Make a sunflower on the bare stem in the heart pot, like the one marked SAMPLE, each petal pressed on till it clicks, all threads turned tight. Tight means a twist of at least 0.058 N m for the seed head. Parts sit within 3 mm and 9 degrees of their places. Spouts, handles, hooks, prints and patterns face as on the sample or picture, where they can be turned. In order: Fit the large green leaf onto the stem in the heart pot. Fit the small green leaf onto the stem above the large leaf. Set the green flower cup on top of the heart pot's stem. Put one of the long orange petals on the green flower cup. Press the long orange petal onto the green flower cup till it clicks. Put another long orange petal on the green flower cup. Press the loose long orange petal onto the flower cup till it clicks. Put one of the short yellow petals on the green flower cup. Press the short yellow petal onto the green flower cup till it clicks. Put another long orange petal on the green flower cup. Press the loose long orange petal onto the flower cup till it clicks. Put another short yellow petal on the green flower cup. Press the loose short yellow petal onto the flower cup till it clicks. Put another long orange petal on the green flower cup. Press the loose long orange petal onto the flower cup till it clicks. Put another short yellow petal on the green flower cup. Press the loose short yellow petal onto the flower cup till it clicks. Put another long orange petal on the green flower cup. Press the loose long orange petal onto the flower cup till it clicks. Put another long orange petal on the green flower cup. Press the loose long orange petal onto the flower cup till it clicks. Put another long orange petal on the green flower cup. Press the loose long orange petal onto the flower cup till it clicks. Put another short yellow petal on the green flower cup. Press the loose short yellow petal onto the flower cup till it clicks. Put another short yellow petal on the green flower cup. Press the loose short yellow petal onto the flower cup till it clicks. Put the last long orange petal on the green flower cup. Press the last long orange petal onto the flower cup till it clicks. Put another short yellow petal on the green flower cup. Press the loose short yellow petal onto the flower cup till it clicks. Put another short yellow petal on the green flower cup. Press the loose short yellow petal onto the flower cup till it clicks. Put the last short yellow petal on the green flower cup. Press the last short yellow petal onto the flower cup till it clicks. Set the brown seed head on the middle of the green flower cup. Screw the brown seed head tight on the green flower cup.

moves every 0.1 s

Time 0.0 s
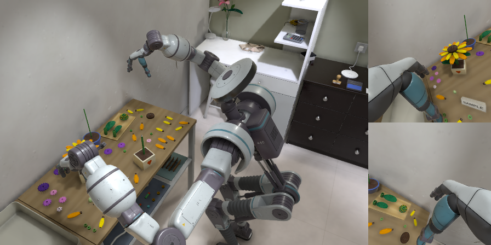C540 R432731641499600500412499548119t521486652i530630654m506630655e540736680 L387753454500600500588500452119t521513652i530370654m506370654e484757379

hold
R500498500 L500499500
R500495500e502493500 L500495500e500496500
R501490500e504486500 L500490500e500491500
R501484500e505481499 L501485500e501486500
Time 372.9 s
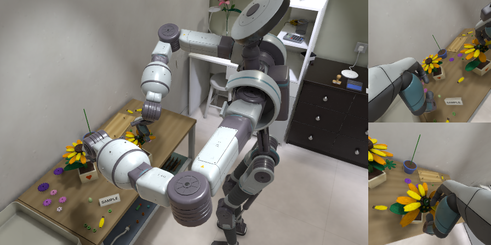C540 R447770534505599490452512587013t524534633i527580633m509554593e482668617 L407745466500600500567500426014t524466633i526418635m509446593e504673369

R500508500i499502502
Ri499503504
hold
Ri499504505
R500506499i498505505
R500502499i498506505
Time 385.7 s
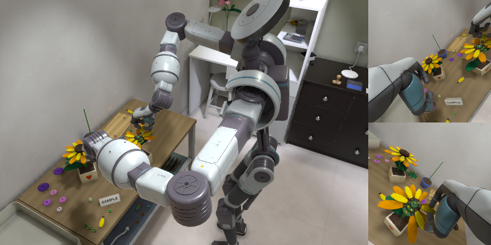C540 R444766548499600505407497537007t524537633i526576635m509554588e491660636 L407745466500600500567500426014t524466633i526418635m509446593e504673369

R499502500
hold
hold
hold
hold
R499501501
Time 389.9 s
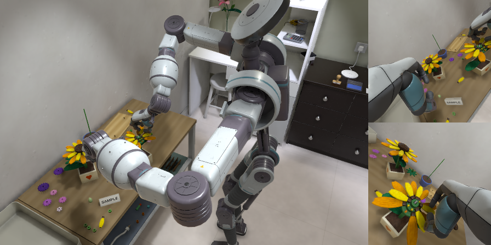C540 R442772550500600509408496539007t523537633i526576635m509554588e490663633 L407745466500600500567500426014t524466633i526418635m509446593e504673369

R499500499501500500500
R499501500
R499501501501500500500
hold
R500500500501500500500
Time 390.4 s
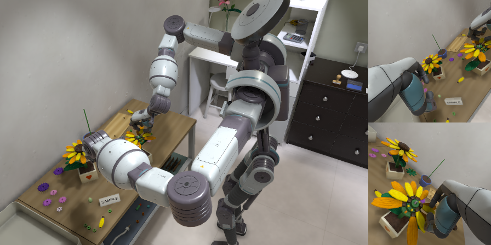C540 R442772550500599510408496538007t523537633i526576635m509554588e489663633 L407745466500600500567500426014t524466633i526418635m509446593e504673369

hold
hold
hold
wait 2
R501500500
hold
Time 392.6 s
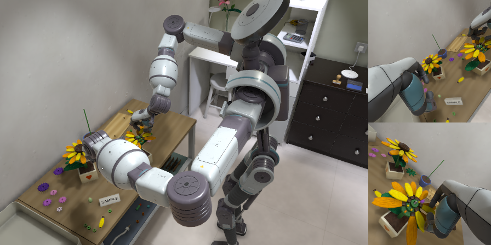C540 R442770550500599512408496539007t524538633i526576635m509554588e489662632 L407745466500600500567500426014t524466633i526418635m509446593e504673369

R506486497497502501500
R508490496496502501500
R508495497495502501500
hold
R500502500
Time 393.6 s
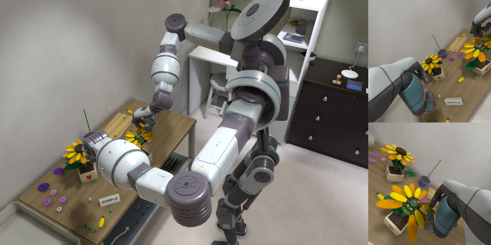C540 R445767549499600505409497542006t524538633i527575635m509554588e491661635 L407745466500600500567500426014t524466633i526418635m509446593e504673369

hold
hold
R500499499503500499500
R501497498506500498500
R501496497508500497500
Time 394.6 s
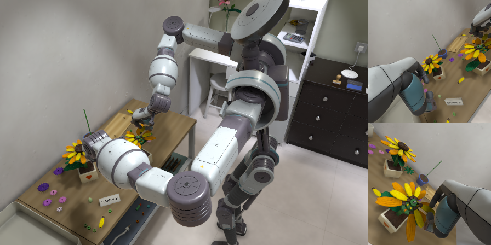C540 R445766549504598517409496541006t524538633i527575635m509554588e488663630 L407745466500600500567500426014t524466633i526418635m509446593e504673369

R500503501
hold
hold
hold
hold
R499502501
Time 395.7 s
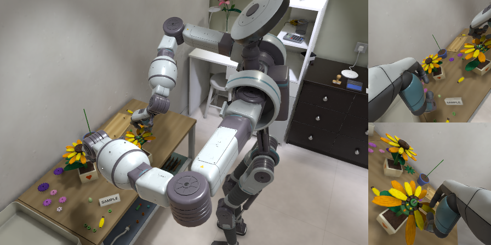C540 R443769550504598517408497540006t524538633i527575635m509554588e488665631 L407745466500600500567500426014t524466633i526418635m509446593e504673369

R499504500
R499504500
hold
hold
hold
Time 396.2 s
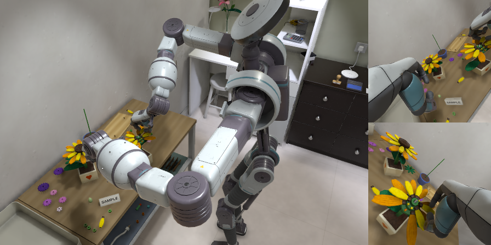C540 R443770550504598517408496540006t524538633i527575635m509554588e488666631 L407745466500600500567500426014t524466633i526418635m509446593e504673369

R500502500
R500503500
hold
hold
hold
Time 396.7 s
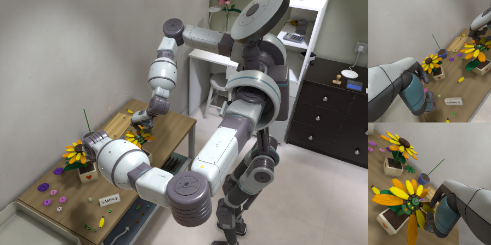C540 R443771550504598517408496540006t524538633i527575635m509554588e488666631 L407745466500600500567500426014t524466633i526418635m509446593e504673369

R499500500
hold
R499500500
R499501500
R498501499501499500500
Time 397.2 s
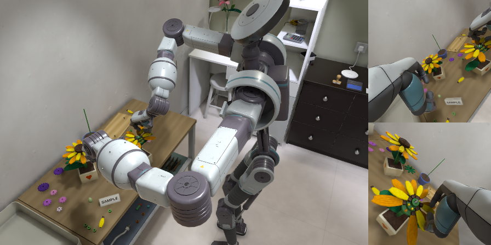C540 R443771550504598517408496540006t524538633i527575635m509554588e488666631 L407745466500600500567500426014t524466633i526418635m509446593e504673369

R499501499502499499500
hold
R500501499501501500500
R501501499501501500500
R501501500502500500500
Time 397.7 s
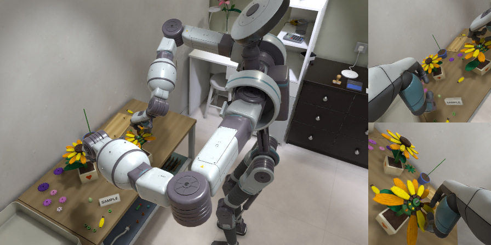C540 R443771550505598519408496540006t524538633i527575635m509554588e487666629 L407745466500600500567500426014t524466633i526418635m509446593e504673369

hold
R499501500501500500500
hold
R499501500501500500500
hold
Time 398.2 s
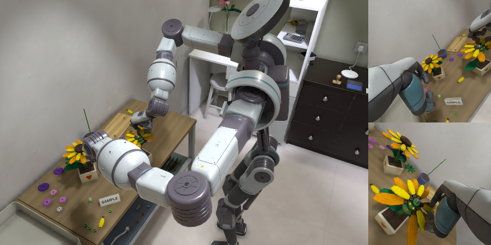C540 R443772550505598521408496539006t523538633i527575635m509554588e487666628 L407745466500600500567500426014t524466633i526418635m509446593e504673369

hold
R500501501
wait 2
R500500500
R500500499
R499501499501500500500
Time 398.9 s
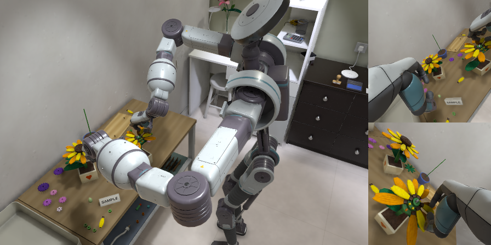C540 R443771550505598521408496539006t524538633i527575635m509554588e487666628 L407745466500600500567500426014t524466633i526418635m509446593e504673369

hold
R498501500501500499500
R499501501
R500500501501500500500
R501500500
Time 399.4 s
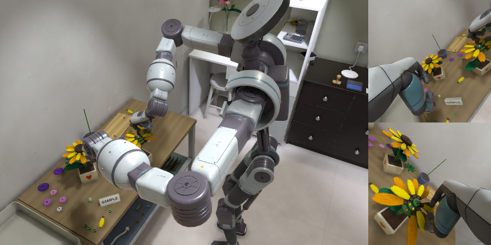C540 R442772550506597522408496539006t524538633i527575635m509554588e486665627 L407745466500600500567500426014t524466633i526418635m509446593e504673369

R501500499501500500500
hold
R500501500
hold
hold
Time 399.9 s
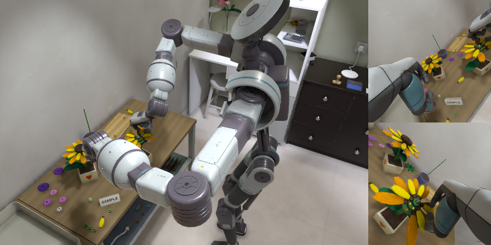C540 R442772550506597523408496539006t524538633i527575635m509554588e486665627 L407745466500600500567500426014t524466633i526418635m509446593e504673369

hold
R500500501
hold
R501501500501500500500
R500501499
R499500498501500500500
R499500499501500500500
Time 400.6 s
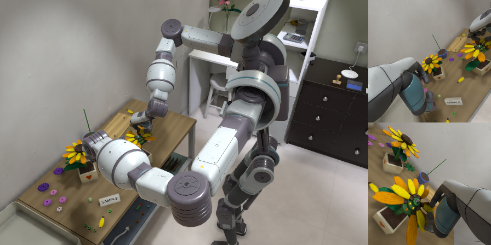C540 R443771550506597524408496539006t524538633i527575635m509554588e486665626 L407745466500600500567500426014t524466633i526418635m509446593e504673369

R499501500
R499501501501500500500
hold
R500500500501501500500
hold
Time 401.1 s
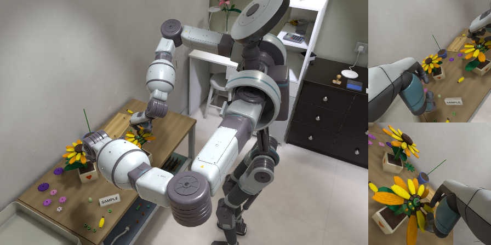C540 R442771550506597525408496539006t524538633i527575635m509554588e486665625 L407745466500600500567500426014t524466633i526418635m509446593e504673369

R500501499501500500500
R500501500
hold
hold
hold
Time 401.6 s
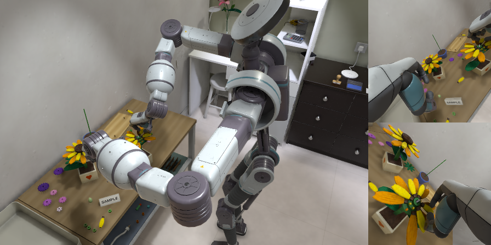C540 R442772550506596526408496539006t524538633i527575635m509554588e485665625 L407745466500600500567500426014t524466633i526418635m509446593e504673369

R500495500
R501490500
R504487498498501501500
R507488496495501501500
R508491496494501502500
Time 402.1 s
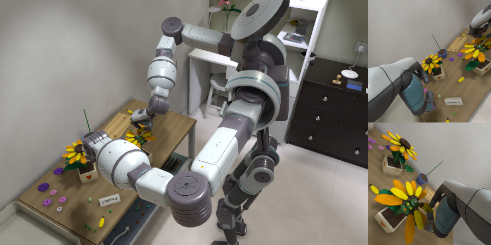C540 R444766549505597522408496540006t524538633i527575635m509554588e487663627 L407745466500600500567500426014t524466633i526418635m509446593e504673369

R508494497494502502500
R504499499
R500502500
R499503500
R499503501
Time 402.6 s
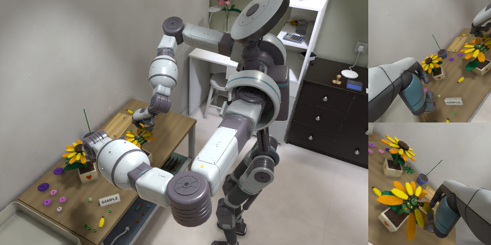C540 R446766548504598518409496542006t524538633i527575635m509554588e488663630 L407746466500600500567500426014t524466633i526418635m509446593e504673369

hold
hold
hold
hold
hold
R500500499501500499500
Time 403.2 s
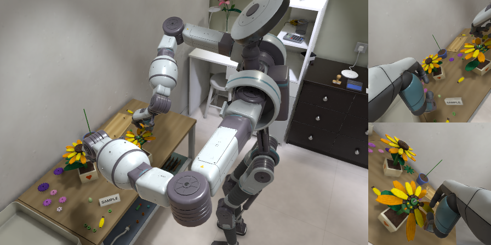C540 R445767549504598518409496542006t524538633i527575635m509554588e488664630 L407745466500600500567500426014t524466633i526418635m509446593e504673369

R500499499503500498500
R500498498507500497500
R500497497509501496500
R500497496508501496500
R500499497506501497500
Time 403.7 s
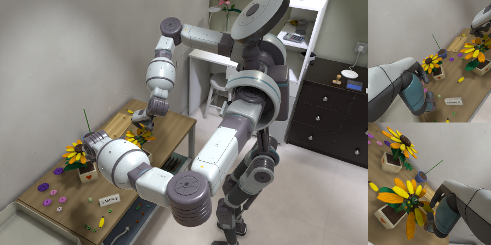C540 R446765548510595528409497542006t524538633i527575635m509554588e485662622 L407745466500600500567500426014t524466633i526418635m509446593e504673369

R499501501
R499502502501500500500
R499502503
R499502502
hold
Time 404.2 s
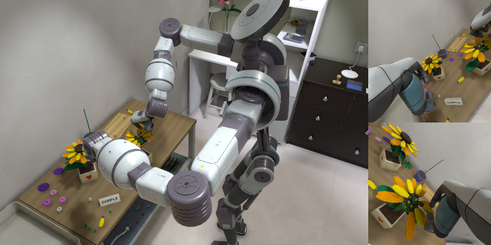C540 R446766549511594531409497542006t524538633i527575635m509554588e484662621 L407745466500600500567500426014t524466633i526418635m509446593e504673369

R499501500
hold
hold
hold
R499501502500498500500
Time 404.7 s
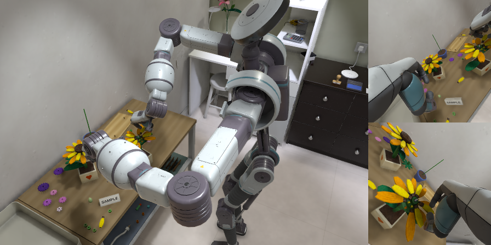C540 R445767549511595531409497542006t524538633i527575635m509554588e484662621 L407745466500600500567500426014t524466633i526418635m509446593e504673369

R497503502500497500500
R496504503500497500500
R497505503500498500500
R498505502500498500500
R499505501
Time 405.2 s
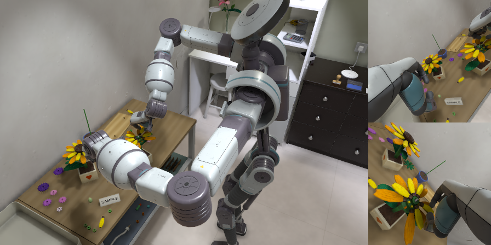C540 R444769550510594532407497538006t524538633i527575635m509554588e484662622 L407745466500600500567500426014t524466633i526418635m509446593e504673369

R499504500
R500504500
R500503500
hold
hold
hold
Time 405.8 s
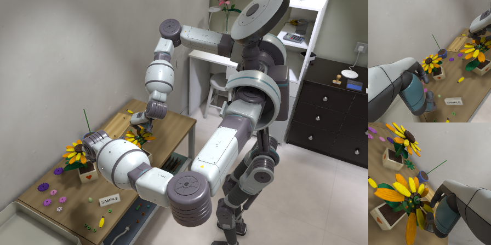C540 R443770550509594531407497538006t524538633i527575635m509554588e484663622 L407745466500600500567500426014t524466633i526418635m509446593e504673369

R500501500
R500502501
R500502501
hold
hold
R499500500
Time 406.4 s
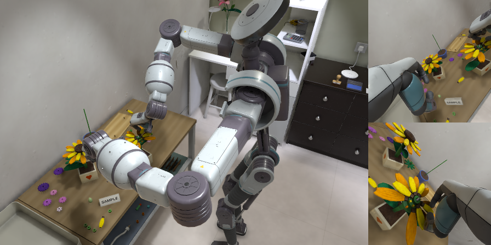C540 R443771551509594531407497538006t524538633i527575635m509554588e484664622 L407745466500600500567500426014t524466633i526418635m509446593e504673369

R498500500
R498500500
R498501500
R498501500
R499501499501500500500
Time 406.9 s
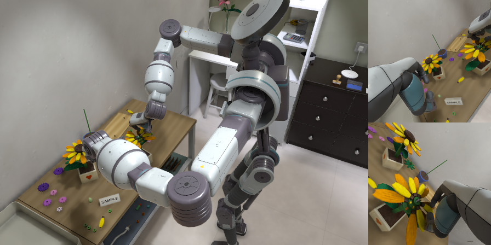C540 R442771551510594531407497538006t524538633i527575635m509554588e484664622 L407745466500600500567500426014t524466633i526418635m509446593e504673369

hold
R500501499
R501501500
R501501501501500500500
R500501501
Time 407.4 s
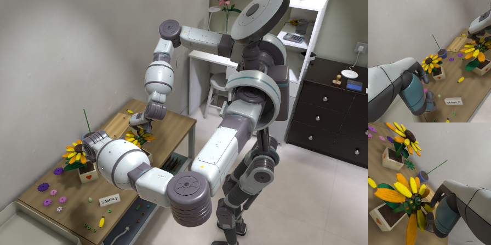C540 R443771551510594533407496538006t524538633i527575635m509554588e484664621 L407745466500600500567500426014t524466633i526418635m509446593e504673369

R499501500501500499500
hold
hold
hold
hold
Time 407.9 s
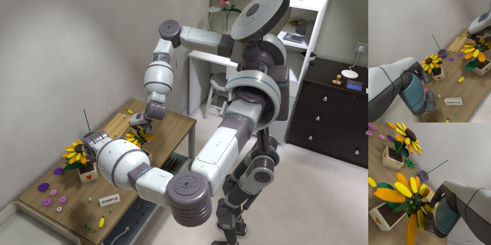C540 R442771551510594533407497538006t524538633i527575635m509554588e483664620 L407745466500600500567500426014t524466633i526418635m509446593e504673369

R501501501
hold
R501501499i500499500
hold
R499501499
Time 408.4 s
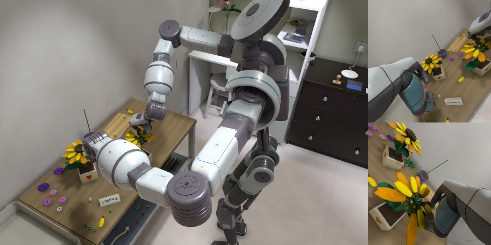C540 R443772551510594533407497538005t524539633i527574635m509554588e483664620 L407745466500600500567500426014t524466633i526418635m509446593e504673369

hold
R499501500t501501500i500499500
hold
hold
R500501500
Rt501502500i500499500
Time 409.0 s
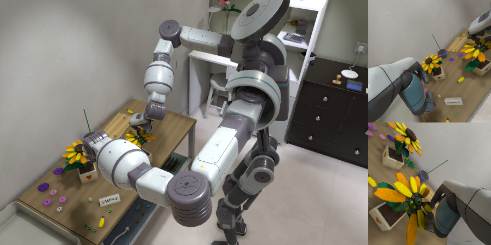C540 R443772551510594533407497537004t523539633i527574635m509554588e483664620 L407745466500600500567500426014t524466633i526418635m509446593e504673369

hold
hold
hold
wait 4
R500501499501500500500
R499501498
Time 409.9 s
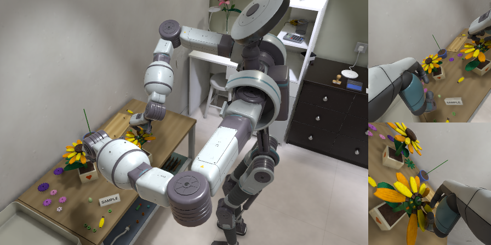C540 R443772551511594534407497537004t523540633i527574635m509554588e483664620 L407745466500600500567500426014t524466633i526418635m509446593e504673369

R498501499501500500500
hold
R499501500501500500500
R500501500
R500501500501500500500
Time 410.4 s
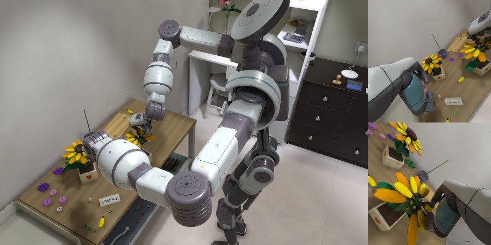C540 R442772551511593535407497537004t523540633i527574635m509554588e483664620 L407745466500600500567500426014t524466633i526418635m509446593e504673369

hold
R500501499
hold
hold
R500497500
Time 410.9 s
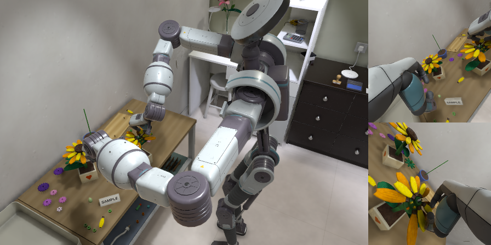C540 R442772551511593535407497537004t523540633i527574635m509554588e483664619 L407745466500600500567500426014t524466633i526418635m509446593e504673369

R500493500
R499491500
R500491499
R500494500501500500500
hold
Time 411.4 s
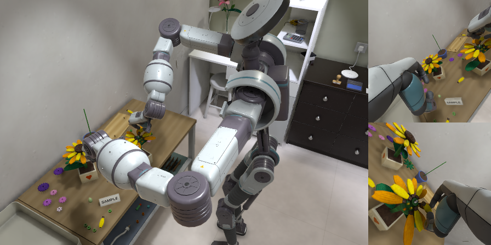C540 R442768551511593536407496537004t524540633i527574635m509554588e483661619 L407745466500600500567500426014t524466633i526418635m509446593e504673369

hold
hold
hold
R500494500
R500487500
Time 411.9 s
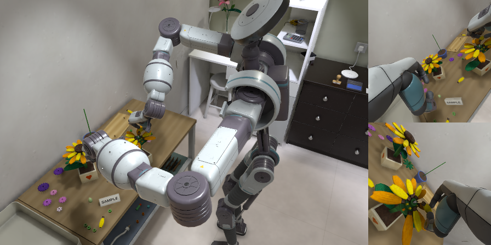C540 R442766551511593536407496537004t524540633i527574635m509554588e483661619 L407745466500600500567500426014t524466633i526418635m509446593e504673369

R500475500
R501468500
R501467504500501500500
R503475511500502500500
R504487525501504499500
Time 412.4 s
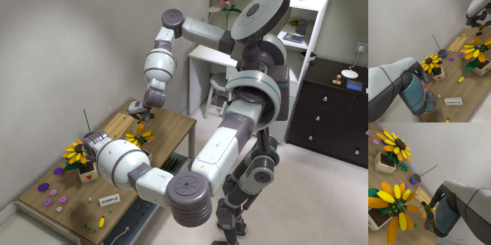C540 R443752554511593536408496539004t524540633i527574635m509554588e486651623 L407745466500600500567500426014t524466633i526418635m509446593e504673369

R504499539502506499500
R505509549503508499500
R506515554504509499500
R508519554504510499500
R509522552504509499500
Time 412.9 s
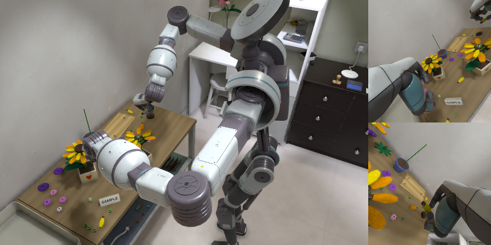C540 R447758581519590538415495553004t524540633i527574635m509554588e494652638 L407745466500600500567500426014t524466633i526418635m509446593e504673369

R511525550503509499500
R512528548503509499500
R515533546504509499500
R516536542504509499500
R518539538503509498500
